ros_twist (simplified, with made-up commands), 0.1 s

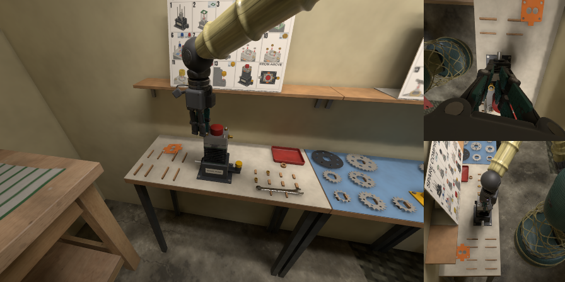R 624 52 221, 0 1 -100, 92 -40 0, 14. Camera 138 2 508, 82 2 -57, 2 -100 0

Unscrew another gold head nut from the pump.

twist: {linear: {x: -0.042, y: 0.008, z: 0.001}, angular: {x: 0.02, y: -0.10, z: 1.82}}
gripper: {position: 0.000}
